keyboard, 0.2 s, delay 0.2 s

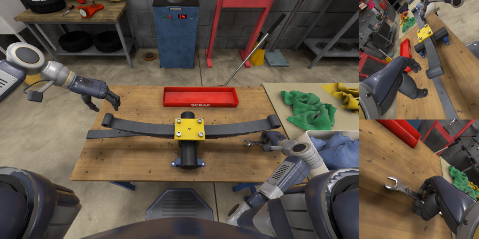R 428 644 281, 1 100 7, 14 -7 99, 6, tips 18 31 107, 19 61 109, 6 44 69, -10 40 62, -21 40 56. L -288 414 333, 0 100 0, -99 0 -17, 58, tips 15 -10 125, 23 -84 125, 7 -83 125, -10 -41 66, -21 -39 59. Base. Head 0 56. Camera 644, 0 83 56, 100 0 0

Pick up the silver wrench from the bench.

R> r13 w1 q2 x6 middle 0 0 -2 ring 0 1 -1 little 0 1 -1 L> x1
